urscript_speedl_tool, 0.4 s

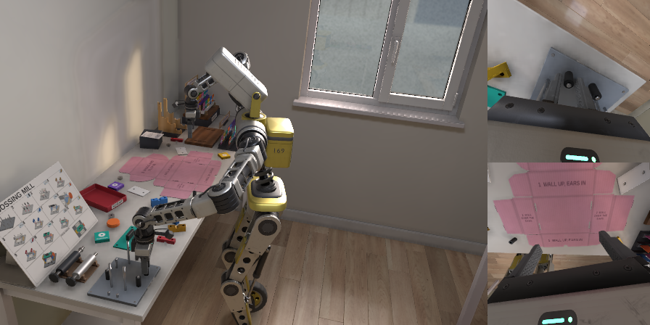R -219 841 2042, 0 100 0, -3 0 100, 110. L -286 1028 1205, -1 100 0, 3 0 -100, 28. Base. Camera 1072, 3 44 90, 100 -6 0

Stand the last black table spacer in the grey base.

speedl(in_tool([0.000, 0.000, 0.000, 0.00, 0.00, 0.00]), a=5) # right
rq_move(0) # right
speedl(in_tool([0.002, -0.010, -0.048, 0.00, 0.00, 0.00]), a=5) # left
rq_move(191) # left
set_base([0.000, 0.000, 0.000])
